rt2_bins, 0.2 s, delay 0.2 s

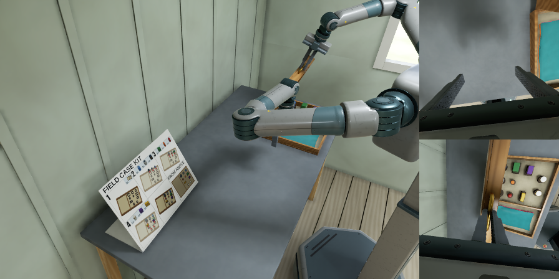R 666 -141 371, 29 12 -95, -88 -36 -32, 10. L 477 207 178, 0 0 -100, 36 -93 0, 128. Base. Camera -246 1178 1045, 63 -48 -61, -61 -80 0

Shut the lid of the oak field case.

0 109 120 117 127 129 127 241 128 128 128 128 128 128 1 128 128 128
